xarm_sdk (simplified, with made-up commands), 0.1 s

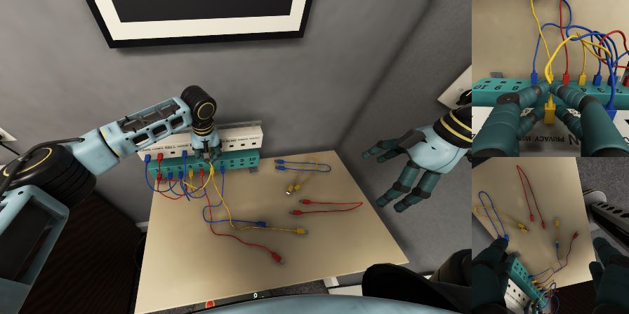R 282 -368 1119, 6 16 -98, -93 38 1, 109, tips 19 -62 131, 19 63 132, -19 63 131, -19 -63 131. L 527 12 978, 8 0 -100, 0 100 0, 0, tips 18 4 131, 19 -6 131, -19 -13 131, -19 12 130. Base. Camera 128 -15 1448, 63 -11 -77, -17 -99 0
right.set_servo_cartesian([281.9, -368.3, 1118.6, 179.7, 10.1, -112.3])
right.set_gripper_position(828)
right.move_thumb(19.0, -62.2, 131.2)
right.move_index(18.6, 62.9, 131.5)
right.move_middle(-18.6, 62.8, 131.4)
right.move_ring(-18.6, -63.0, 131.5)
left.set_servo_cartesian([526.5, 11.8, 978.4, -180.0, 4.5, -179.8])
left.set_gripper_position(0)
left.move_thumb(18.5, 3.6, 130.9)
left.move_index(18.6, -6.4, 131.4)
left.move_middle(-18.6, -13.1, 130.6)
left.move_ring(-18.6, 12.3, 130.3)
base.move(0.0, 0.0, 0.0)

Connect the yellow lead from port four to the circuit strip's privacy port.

right.set_servo_cartesian([282.3, -362.5, 1099.9, 179.4, 9.0, -124.4])
right.set_gripper_position(664)
right.move_thumb(19.0, -50.2, 131.2)
right.move_index(18.6, 51.9, 131.5)
right.move_middle(-18.6, 51.8, 131.3)
right.move_ring(-18.6, -52.0, 131.5)
left.set_servo_cartesian([527.7, 11.7, 978.9, -180.0, 4.6, -179.7])
left.move_thumb(18.5, 15.6, 129.9)
left.move_index(18.6, -14.4, 129.4)
left.move_middle(-18.6, -15.1, 129.6)
left.move_ring(-18.6, 15.3, 129.4)
base.move(0.1, 0.0, 0.0)
